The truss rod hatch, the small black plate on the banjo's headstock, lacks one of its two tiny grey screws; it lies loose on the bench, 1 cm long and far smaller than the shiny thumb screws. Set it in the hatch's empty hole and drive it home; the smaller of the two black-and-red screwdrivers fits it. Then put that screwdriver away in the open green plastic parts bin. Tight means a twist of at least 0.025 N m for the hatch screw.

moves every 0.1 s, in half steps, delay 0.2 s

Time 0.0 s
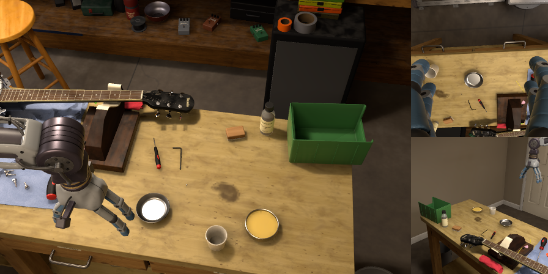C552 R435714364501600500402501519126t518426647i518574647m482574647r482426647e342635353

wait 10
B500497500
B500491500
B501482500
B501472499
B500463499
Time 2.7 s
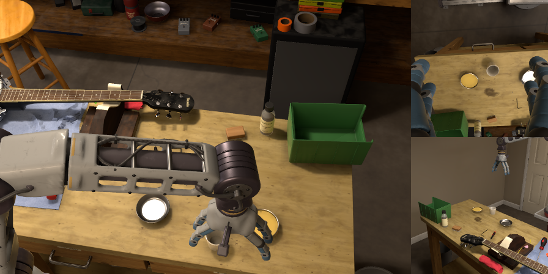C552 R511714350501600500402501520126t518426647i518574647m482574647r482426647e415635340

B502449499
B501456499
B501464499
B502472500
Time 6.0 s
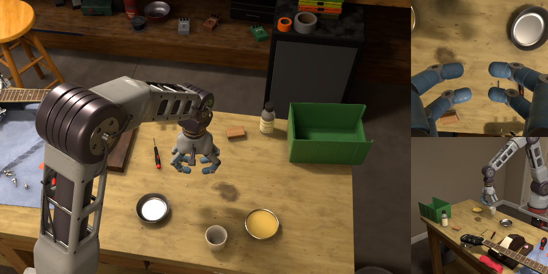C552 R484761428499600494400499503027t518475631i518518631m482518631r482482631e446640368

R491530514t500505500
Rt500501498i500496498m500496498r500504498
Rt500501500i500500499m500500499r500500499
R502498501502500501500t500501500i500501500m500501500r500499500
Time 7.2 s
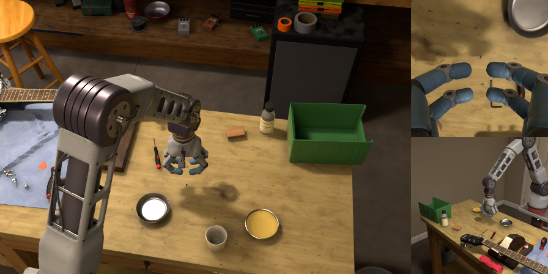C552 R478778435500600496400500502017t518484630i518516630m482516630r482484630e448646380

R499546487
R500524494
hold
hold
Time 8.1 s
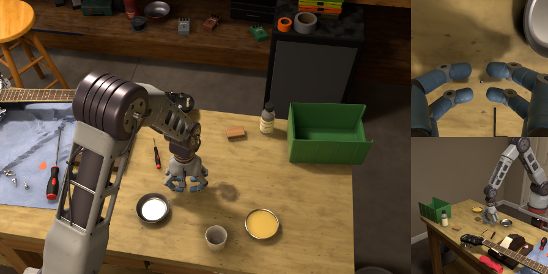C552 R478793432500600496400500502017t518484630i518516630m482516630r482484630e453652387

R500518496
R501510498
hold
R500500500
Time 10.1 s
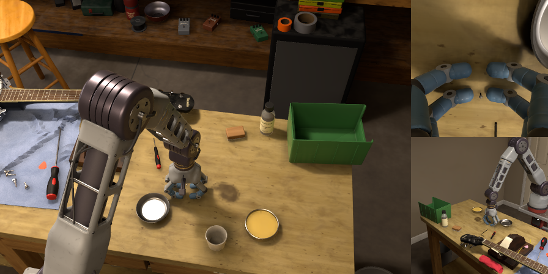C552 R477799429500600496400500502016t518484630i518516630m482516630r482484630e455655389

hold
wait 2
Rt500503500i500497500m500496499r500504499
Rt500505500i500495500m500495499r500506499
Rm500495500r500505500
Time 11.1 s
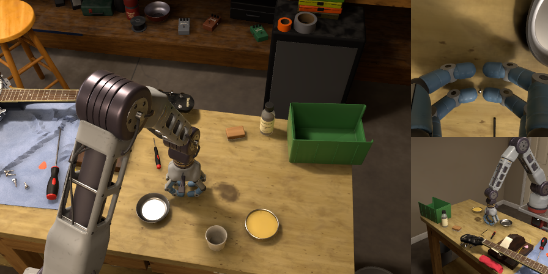C552 R477797430500600496400500502006t518489630i518511630m482511631r482490631e454654388

Rt500504500i500496500
R500498500t500502500i500499500m500499500r500501500
R500494500t500500498i500497497m500496497r500504497
R500488500t500500498i500497497m500496497
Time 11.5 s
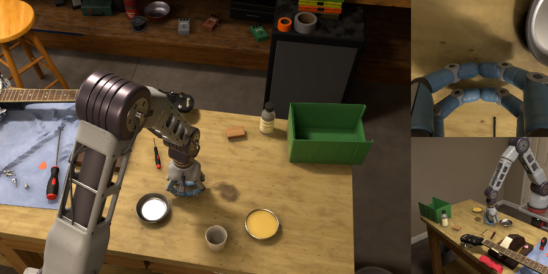C552 R477797430500600496400500502000t518493631i518506631m482507631r482493631e454654388

R500482500i500497498
R500478500
R500474500
R500480500
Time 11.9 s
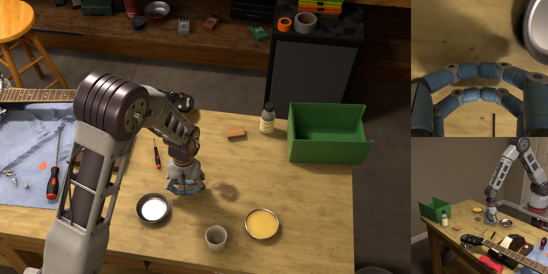C552 R477794430500600496400500502000t518492630i518506630m482507631r482493631e453652387

R500490500
hold
hold
R498476510
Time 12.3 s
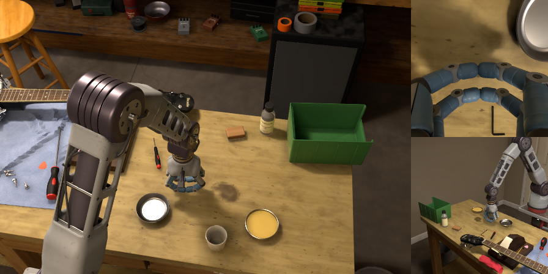C552 R477790430500600496400500502000t518492630i518505630m482507631r482493631e452650384

R496450528
R488430555499500502500
R482422581498500506500
R480420597497500507500
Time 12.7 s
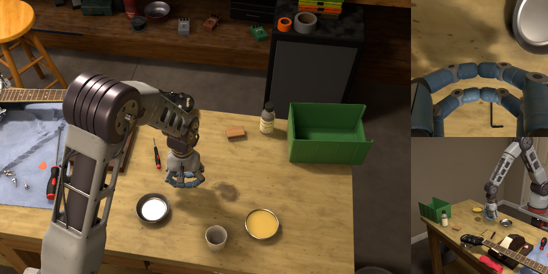C552 R477785432500600496400500502000t518492630i518505630m482507631r482493631e450648382

R480426604499502508500
R477432607499502508500
R476434609499502508500
R477440611501502509500
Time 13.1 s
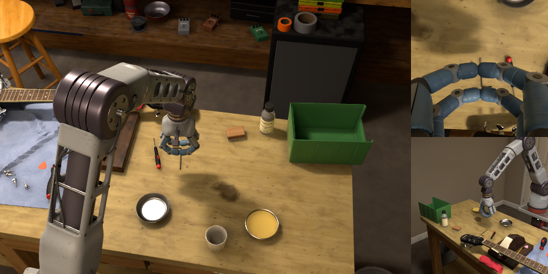C552 R472768452495600495400496503000t518492630i518505630m482507631r482493631e446649385

R476442613503502510500
R476448615503500510500
R475452617503500510500
R476462619505500508500
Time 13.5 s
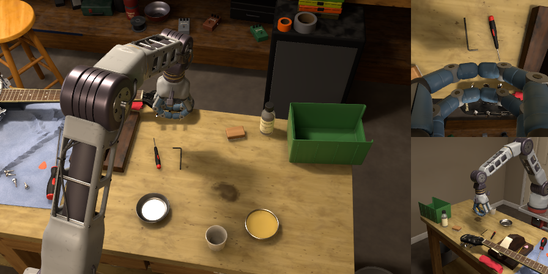C552 R467755475489599495401490504000t518492630i518505630m482507631r482493631e445656396

R475472617510498508500
R480498593511498506500
R488518560
R495518530504500501500
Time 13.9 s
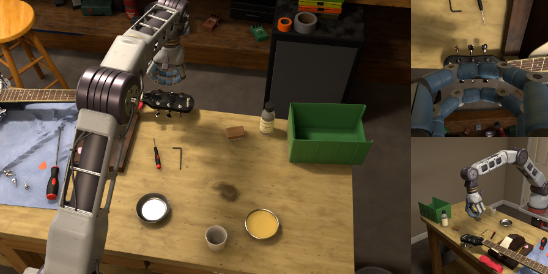C552 R460746500483599498401483503000t518492630i518505630m482507631r482493631e446672411

R498508510
hold
hold
R496522494
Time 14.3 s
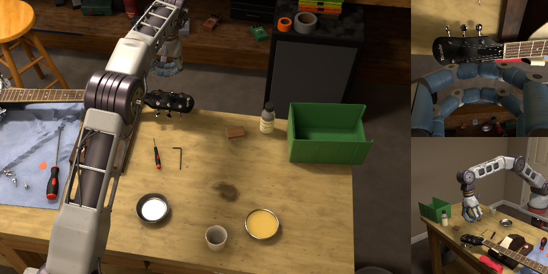C552 R458748508482598501402482502000t518492630i518505630m482507631r482493631e446679416

R492546488
R486570482
R485580477
R484576479
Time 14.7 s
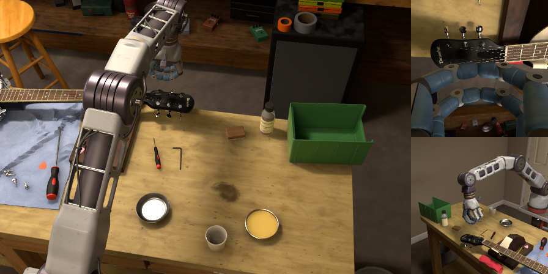C552 R458753507482598501402482502000t518492630i518505630m482507631r482493631e446678416

R489562485
R490550492
R493538497
R496520500
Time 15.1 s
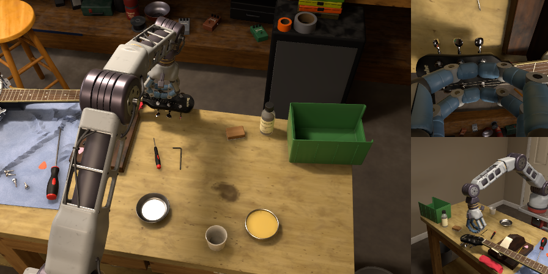C552 R455769503482598501402482502000t518492630i518505630m482507631r482494631e444677415

R500506500
hold
R500500500
hold
hold
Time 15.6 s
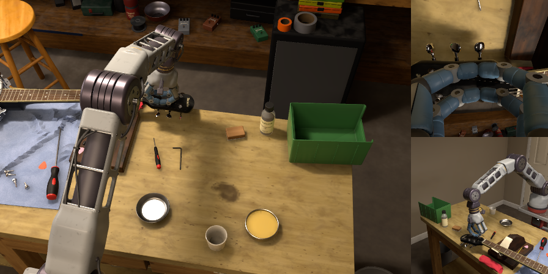C552 R454774503482598501402482502000t518492630i518505630m482507631r482494631e444678416

hold
R499500502
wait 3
R498506499
R497512497
hold
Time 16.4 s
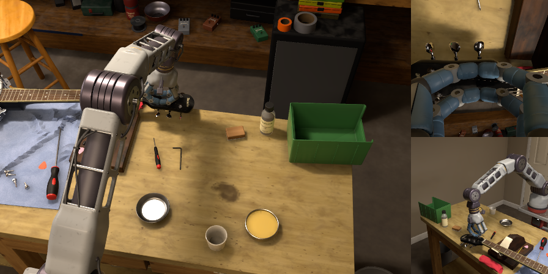C552 R454774503482598501402482502000t518492630i518505630m482507631r482494631e444678416

R498502499
hold
hold
R501502498
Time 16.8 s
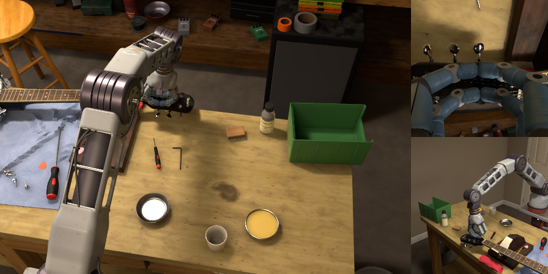C552 R453775502482598501402482502000t518492630i518505630m482507631r482494631e444678416

R499504497
R498504499
R499506504
hold
hold
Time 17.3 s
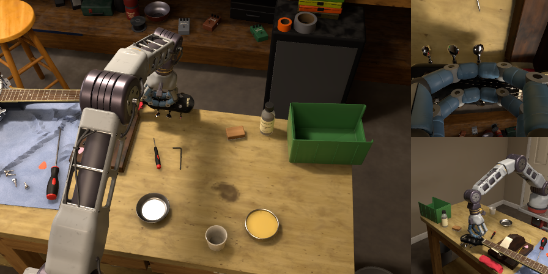C552 R453776502482598501402482502000t518492630i518505630m482507631r482494631e444678416

hold
hold
R500502500
R499504502
hold
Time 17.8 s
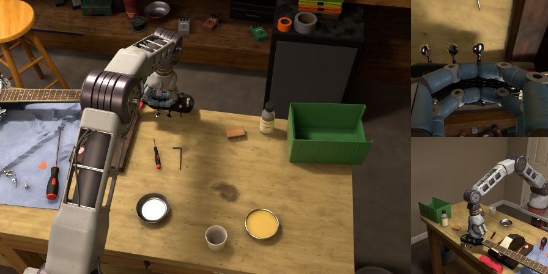C552 R453776503482598501402482502000t518492630i518505630m482507631r482494631e444679417

hold
R499502502
R499504504
hold
hold
R499504502
R499506502
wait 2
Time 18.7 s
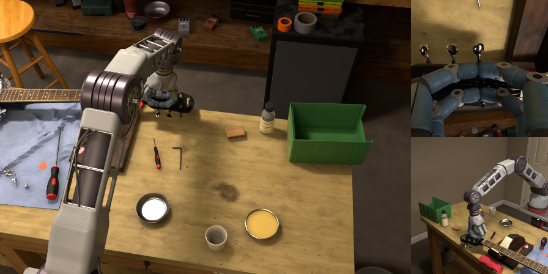C552 R453777503482598501402482502000t518492630i518505630m482507630r482493630e444679417

R500504500
R500502500m500497499
Rt500499500i500501500m500499500r500501500
Rt500496500i500506500m500504500r500495500
Rt500494501i500509501m500508501r500492501
Rt500494501i500508501m500508501r500491501
Rr500495500
R500498500t500499500r500498500
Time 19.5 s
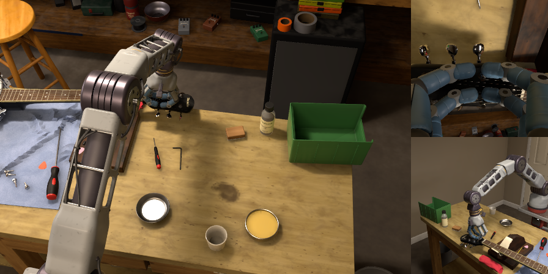C552 R453777503482598501402482502009t518487630i518512630m482512630r482488631e444679417

hold
R500498500
R502492501
R503484499
R504476500
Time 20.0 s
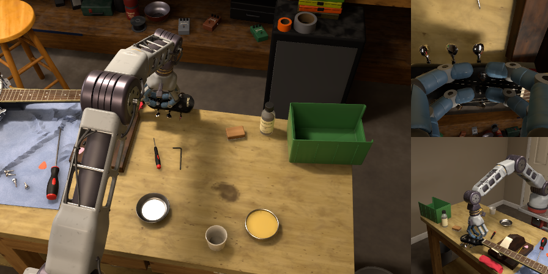C552 R453777503482598501402482502014t518485631i518515631m482515631r482485631e444679417

R504474500
R504482500
hold
hold
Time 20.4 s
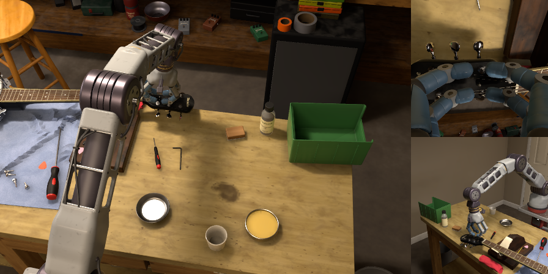C552 R454772503482598501402482502014t518485631i518515631m482515631r482485631e444678416

hold
R499478491t500497500i500503500m500503500r500497500
R498456478501498498500t500493500i500506500m500506500r500494500
R497444445498492493500t500492500i500507500m500507500r500493500
R498452416498488489500t500495500
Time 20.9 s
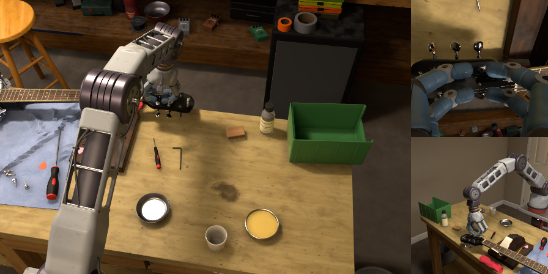C552 R454770502482598501402482502015t518485631i518516631m482516631r482484631e444676415

R495468395499484487500i500503500r500497500
R495490389499482487500
R495518389499482487500
R497538396501484487500
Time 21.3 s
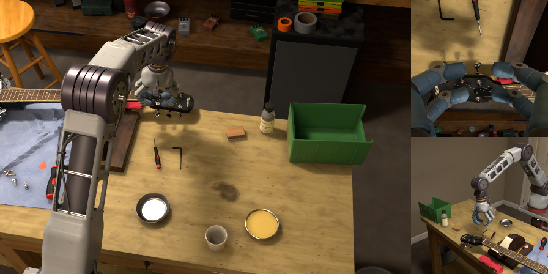C552 R453761486489599500401489494029t518477631i518522631m482522631r482478631e440660402

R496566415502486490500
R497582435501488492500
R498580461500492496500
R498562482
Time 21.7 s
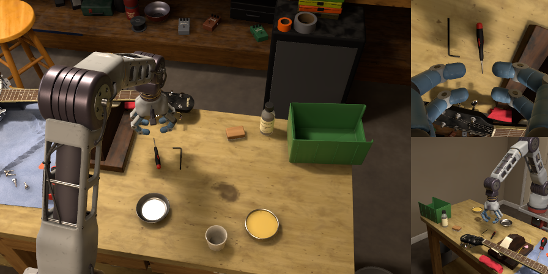C552 R453768464498600500402498482030t518477631i518523631m482523631r482477631e437650390

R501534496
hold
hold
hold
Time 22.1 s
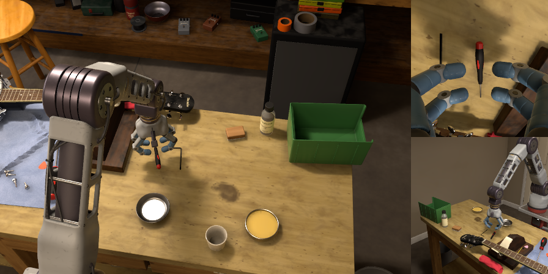C552 R453782459499600500402500478030t518477631i518523631m482523631r482477631e438653393

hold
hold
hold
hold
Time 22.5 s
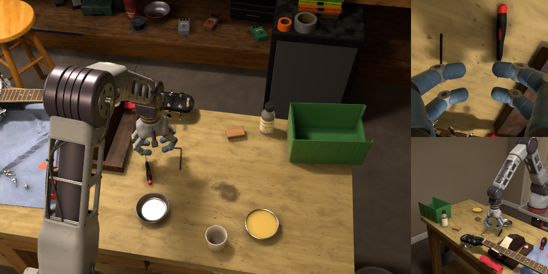C552 R453782459500600500402500478030t518477631i518523631m482523631r482477631e438653393

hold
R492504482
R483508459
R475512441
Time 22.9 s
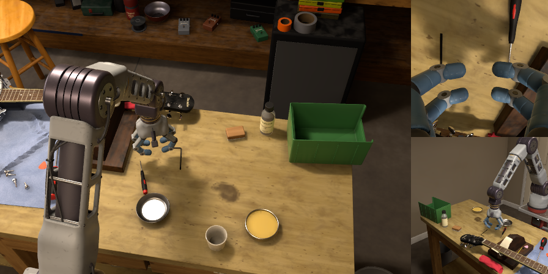C552 R453782459500600500402500478030t518477631i518523631m482523631r482477631e438653393

R473516430
R471516429
R475514435
R481510450
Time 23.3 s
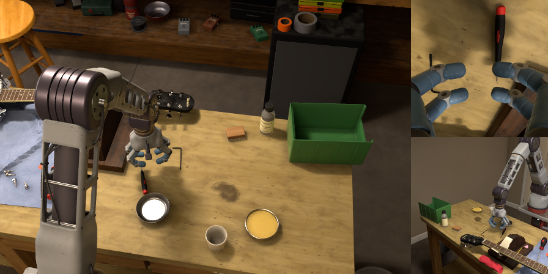C552 R449784448500600500402500478030t518477631i518523631m482523631r482477631e436649388

R487506467
R493504485
hold
hold
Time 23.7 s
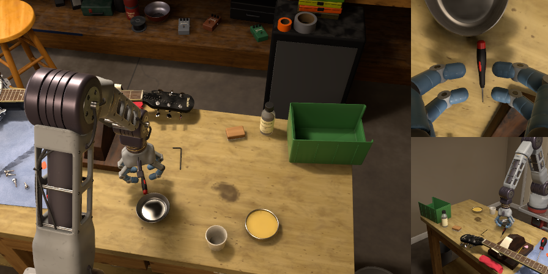C552 R444787437500600500402500478030t518477631i518523631m482523631r482477631e434646384

hold
R501516498500498500500
R501534498t500501500i500499500m500499500r500501500
R500542500
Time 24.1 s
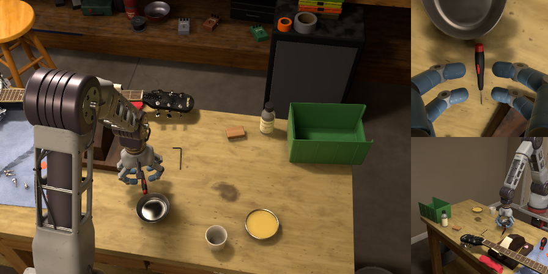C552 R444787436500600500402500478030t518477631i518523631m482523631r482477631e434646384

R498536499
R498532499501498498500
R500526500
R500516500500500500500
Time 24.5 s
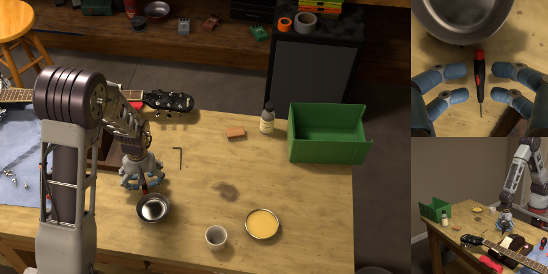C552 R444795436500600500403500477028t518478631i518522631m482522631r482478631e435650390

hold
hold
Rt500501500i500498500m500498500r500502500
Rt500505500i500495500m500495500r500505500
Ri500495500m500495500r500505500
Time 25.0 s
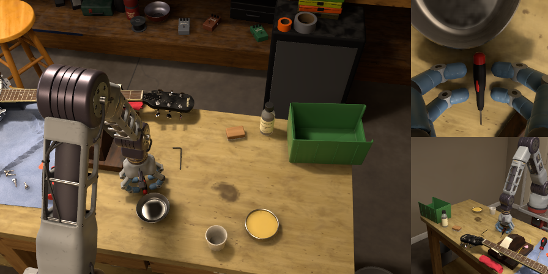C552 R444798436500600500403500477028t518478631i518522631m482522631r482478631e435652392

Rt500504500i500495500m500495500r500505500
Rt500503500i500495500m500495500r500505500
Rt500503500i500495500m500495500r500505500
Rt500503500i500495500m500495500r500505500
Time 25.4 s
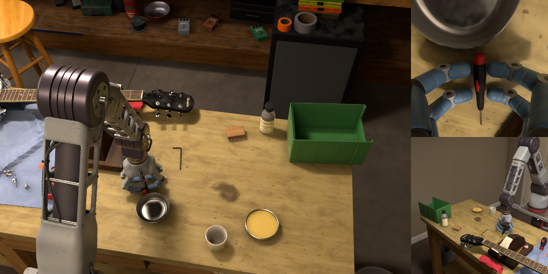C552 R444798436500600500403500477017t518483631i518516631m482516631r482484631e435652392

Rt500499500i500500499m500495500r500505500
Ri500500499m500494500r500505500
Rt500504497i500493496m500494496r500505496
R500496500r500505496
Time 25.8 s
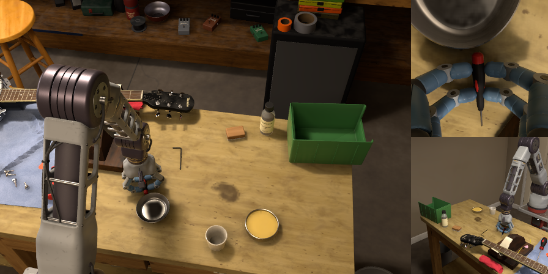C552 R444798436500600500403500477014t518484631i518514631m482511632r482488631e435652392

R500476500
R500454500t500503499i500495498r500505497
R500434500i500494498m500495497r500506497
R502428501t500504498i500493497m500494497r500507496
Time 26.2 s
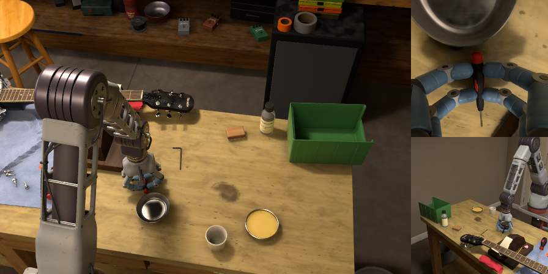C552 R444794436500600500403500477010t518485630i518512630m482510630r482489630e435650391

R500438500r500508496
R500458500t500505497i500492496m500493496
R500478500t500506497i500491495m500492496r500509495
Ri500490495m500491495r500510495
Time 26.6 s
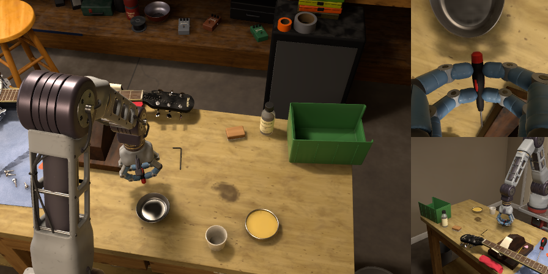C552 R444781436500600500403500477010t518486630i518511630m482510630r482489630e433643380

Rt500507496i500489494m500490495r500511494
hold
R500498500500502500500i500487493m500489494r500512493
R502482505506512500500t500508495i500487492m500488493r500513492
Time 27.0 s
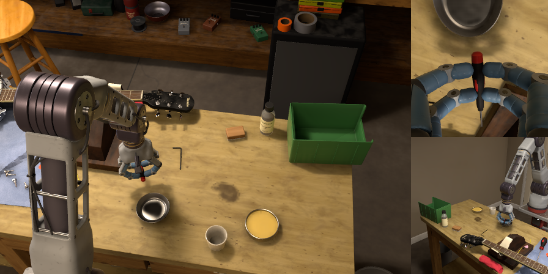C552 R444779436500600500403500477010t518486630i518511630m482510630r482489630e432642378

R504464512514526503500
R507456520523544507500t500509494i500485491m500487492r500515491
R508456529531558508500
R511454534536562507500t500510494i500484490m500486491r500516490
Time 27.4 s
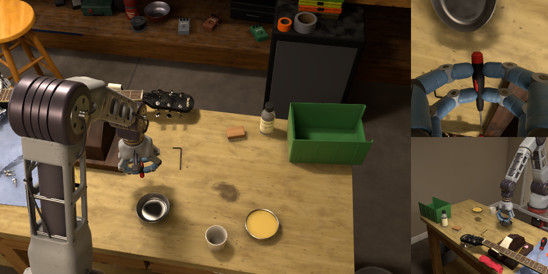C552 R445774438499600507400500490010t518486630i518511630m482510630r482489630e432640374

R510454540540560507500i500483489m500485491r500517490
R511456545543556506500t500511493i500482488m500484490r500517489
R512458547544554504500
R512458552547552507500t500512492i500481487m500483489r500519488
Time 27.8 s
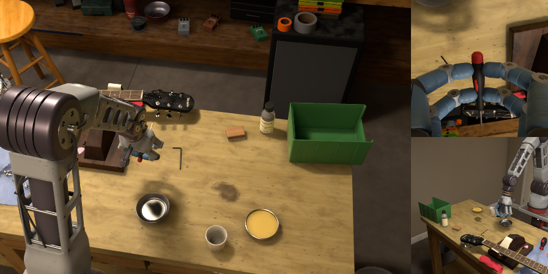C552 R447764447502594534406490533009t518486630i518511630m482509630r482489630e431636364

R511460556551550511500
R513462556550548515500t500513492i500479486m500482488r500520487
R511464556550544519500t500513491i500479485m500481487r500521486
R510468553548544525500
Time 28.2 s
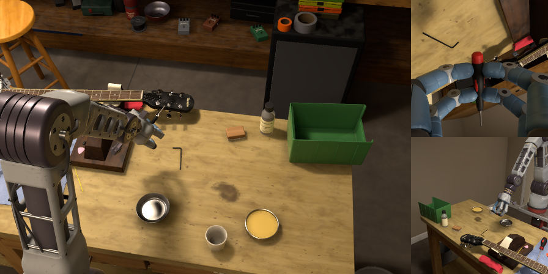C552 R450755459515578561426468559009t518486630i518511630m482509630r482489630e428635359

R509472550549546529500t500514490i500477484m500480486r500522484
R508476546546548532500
R507480539542548535500t500515489i500476482m500479485r500523483
R505484536542550537500t500516489m500478484r500524482
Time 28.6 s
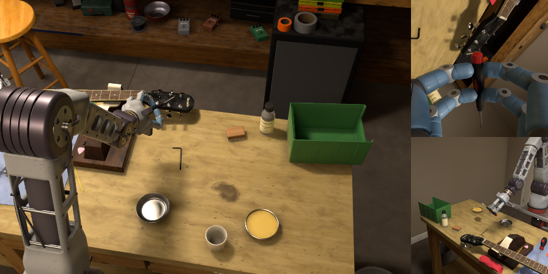C552 R452747470525557578457434562009t518486630i518511630m482509630r482489630e428636364

R505484538542550535500i500475481
R506484541543550533500t500517488i500474480m500477483r500525481
R507486539544550532500
R505488538546550530500
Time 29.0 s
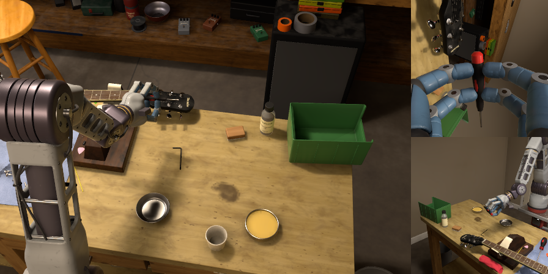C552 R454743479541541581500411545009t518486630i518511630m482509630r482489630e425639372

R505488538547550529500
R505490538548550525500
R505492538551548524500
R505494536552548522500
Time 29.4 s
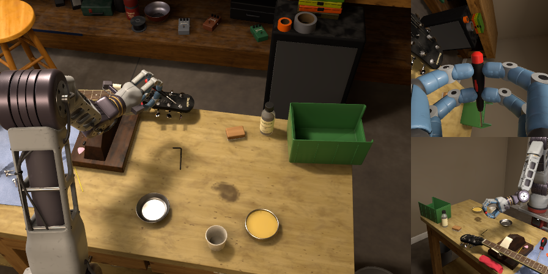C552 R456740487562527573532406508009t518486630i518511630m482509630r482489630e420645384

R505494536552548522500
R504498536552548520500
R504498534555548519500
R504500534556546517500
